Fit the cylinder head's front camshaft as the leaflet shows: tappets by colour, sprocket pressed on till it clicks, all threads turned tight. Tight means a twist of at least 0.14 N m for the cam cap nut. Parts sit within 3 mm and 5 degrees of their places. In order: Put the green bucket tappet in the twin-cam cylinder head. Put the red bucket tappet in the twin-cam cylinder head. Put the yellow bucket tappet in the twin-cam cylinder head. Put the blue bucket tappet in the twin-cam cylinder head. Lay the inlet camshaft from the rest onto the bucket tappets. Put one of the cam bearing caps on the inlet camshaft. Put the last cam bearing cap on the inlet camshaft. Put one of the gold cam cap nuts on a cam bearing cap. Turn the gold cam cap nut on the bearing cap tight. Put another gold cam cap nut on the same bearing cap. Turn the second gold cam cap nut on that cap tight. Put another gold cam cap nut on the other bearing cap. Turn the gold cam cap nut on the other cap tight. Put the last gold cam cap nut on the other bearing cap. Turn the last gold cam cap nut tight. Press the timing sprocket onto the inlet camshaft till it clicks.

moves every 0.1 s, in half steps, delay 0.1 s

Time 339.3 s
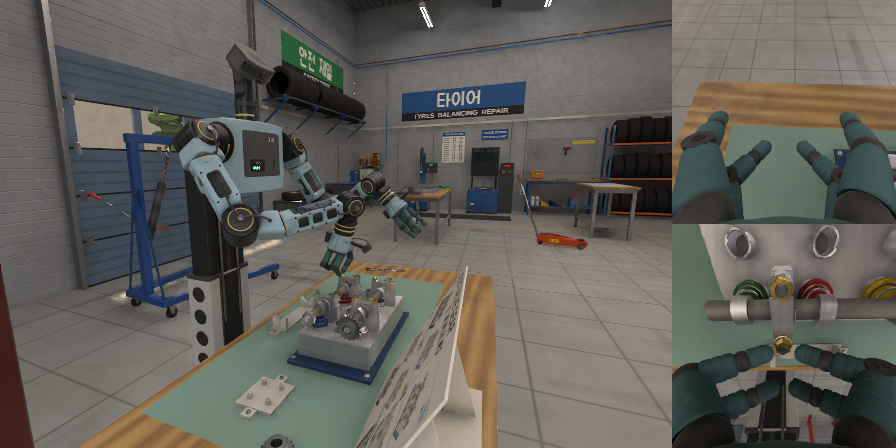C510 R498578493479597510457500409020t519482609i519518609m481513608r481487607e439534461 L569552532565571474461502408112t519566631i519434631m481478632r481523631e487540602

R497500501
Rr500499501
hold
R497498501
hold
R498496499
hold
R498496499
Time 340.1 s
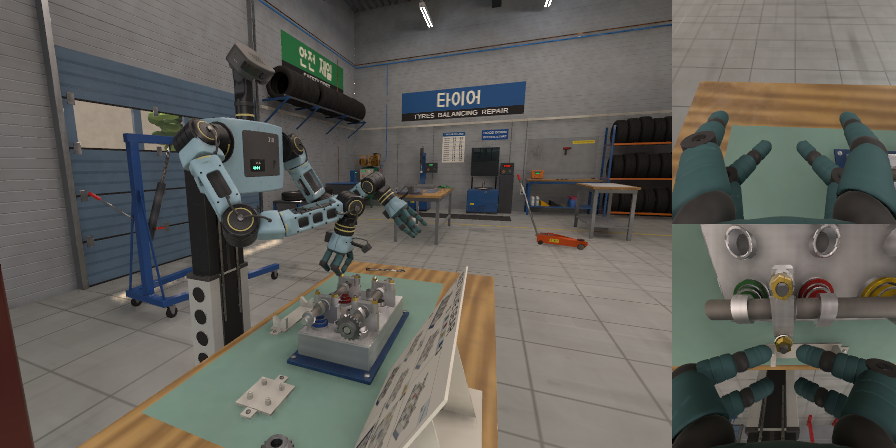C510 R498578493479597510457500409020t519482609i519518609m481518609r481482609e439534461 L569552532565571474461502408112t519566631i519434631m481478632r481523631e487540602

hold
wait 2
R497486501
R497472501e509488489
R498464499e513484484
R498468499e514482482
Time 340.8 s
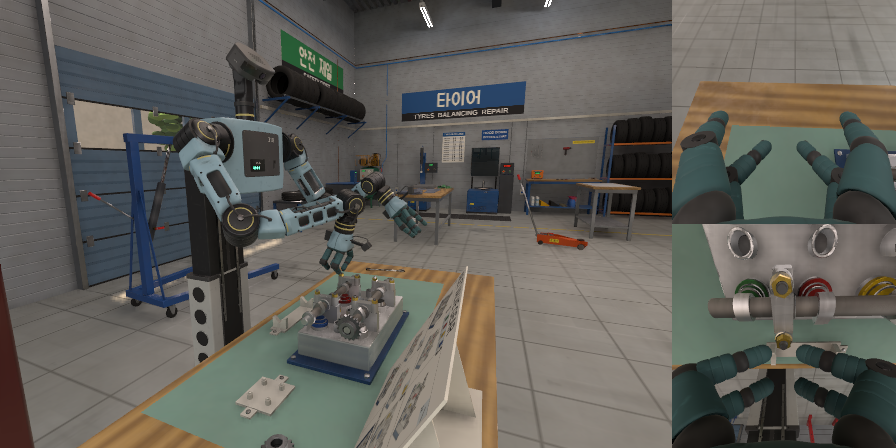C510 R498576493479597510457500410020t519482609i519518609m481518609r481482609e439534461 L569552532565571474461502408112t519566631i519434631m481478632r481523631e487540602

R498478499e509488489
Re507492494
hold
hold
hold
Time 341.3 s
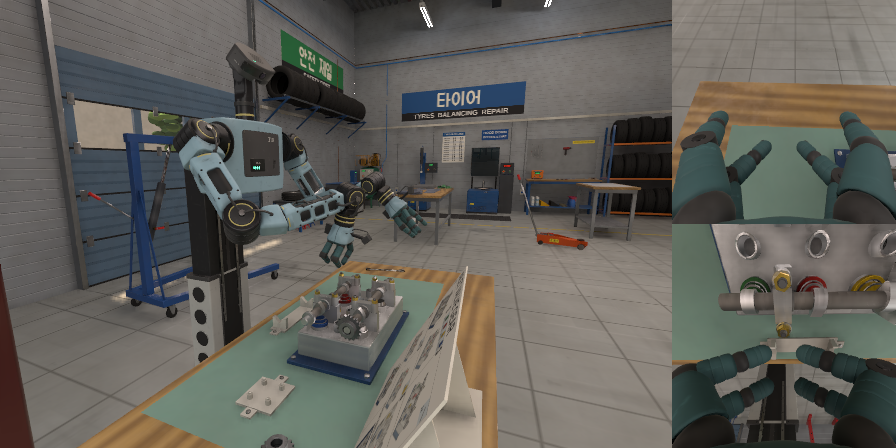C510 R499572493479597510457500409020t519482609i519518609m481518609r481482609e441532458 L569552532565571474461502408112t519566631i519434631m481478632r481523631e487539602

Rt500498503i500502503m500502503r500498503
Rt500488513i500511513m500512514r500488513
Rt500473521i500529522m500530522r500471522
Rt500462519i500541520m500541520r500459520
Rt500464510i500537511m500537511r500463511
Rt500477502i500525502m500525502r500474502
Rt500489499i500512499
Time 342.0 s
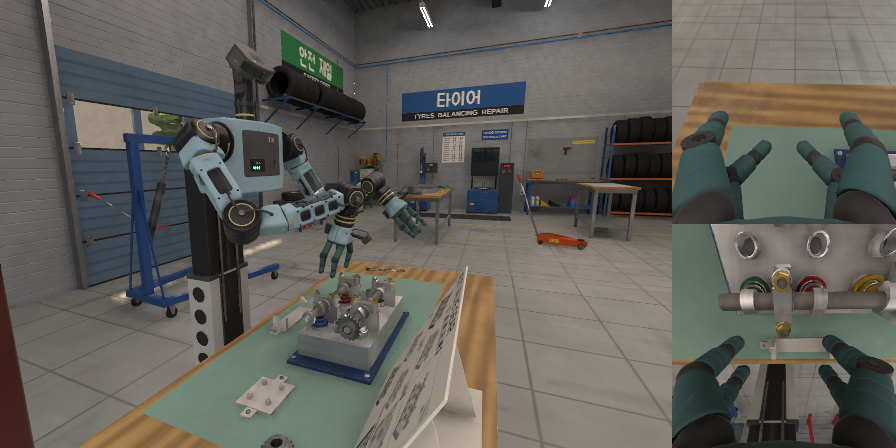C510 R499572493479597510457500409093t519445632i519554632m481554632r481446632e441532458 L569552532565571474461502408112t519566631i519434631m481478632r481523631e487539602

hold
Rm500502500
R499494497498496495500t500512500i500488500m500487500r500513500
R503486493493490484500i500488500m500487500r500513500e498488473
R509476484486480466500t500511500i500489500m500488500r500512500e487482453
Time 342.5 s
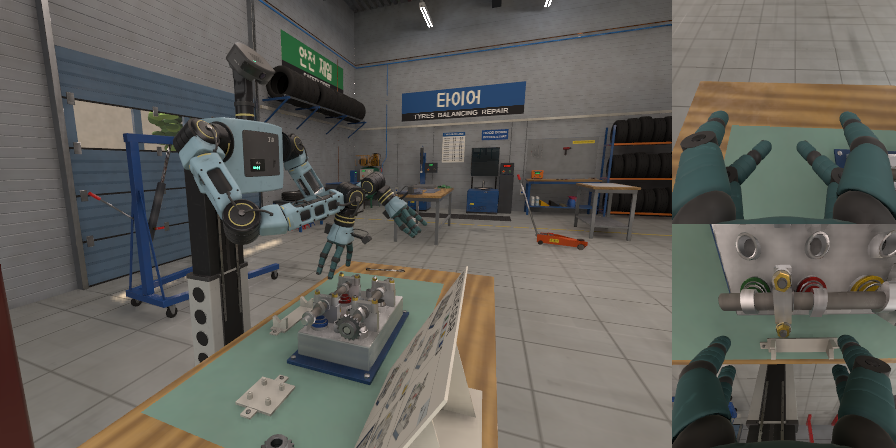C510 R499572492480597509458500409105t519440632i519561632m481560632r481439631e441532458 L569552532565571474461502408112t519566631i519434631m481478632r481523631e487539602

R516466476481470447500t500510499i500490499m500489499r500511499e471480438
R520460467481462431500t500511500i500489500m500488500r500512500e452482433
R522454463482456423500t500511500i500489500m500488500r500512500e431482426
R522452462484454418500t500512500i500488500m500488500r500512500e410488429
R523452460489454416500t500512500i500489500m500488500r500512500e393484430
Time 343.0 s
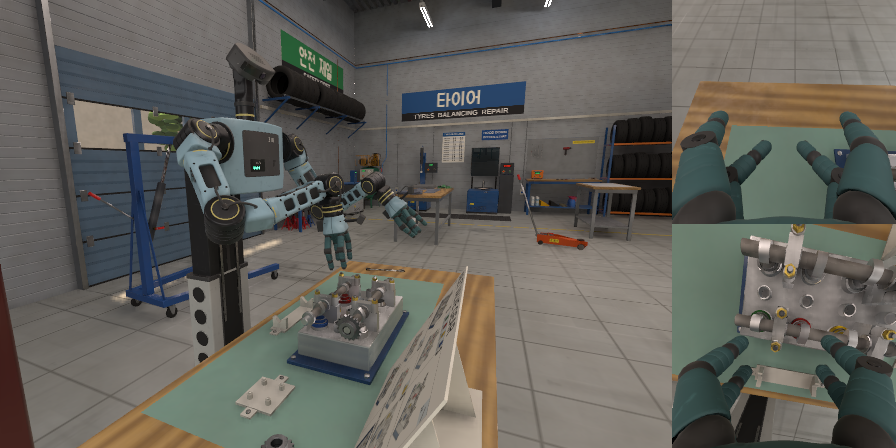C510 R504565486520598497481501402072t519457631i519545631m481543631r481456631e434528446 L569552532565571473461502408112t519566631i519434631m481478632r481523631e487540602

R525454461496454416500t500512500i500489500m500488500r500512500
R525456461500456420500t500512500i500488500m500488500r500512500
R521462465502462432500t500511500i500488500m500488500r500512500
R513470473503470445500t500505500i500489500m500495500r500505500
R509480482504480463500t500504500i500494500m500495500r500505500
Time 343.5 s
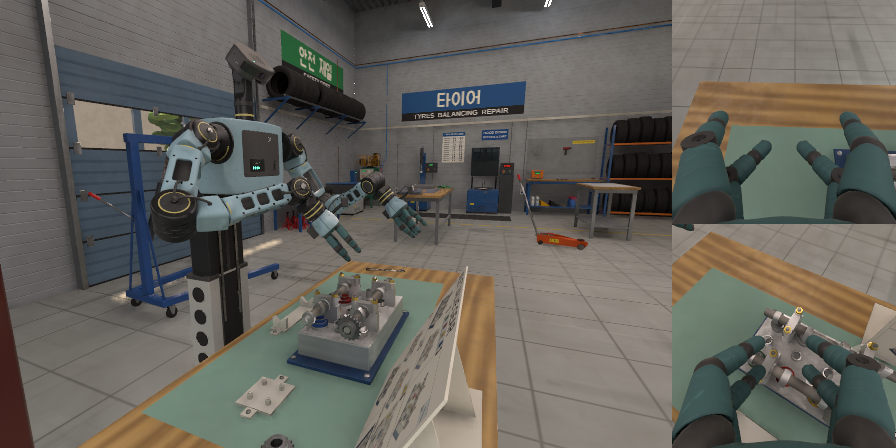C510 R510555479568573508512500401039t519474631i519529631m481527631r481472631e411523433 L569552532565571473461502408112t519566631i519434631m481478632r481523631e487540602

Ri500498500r500502500
R502494496t500508498i500491497m500489497r500511497
Rt500501500i500498500m500499500r500501500
Ri500499500r500501500
hold
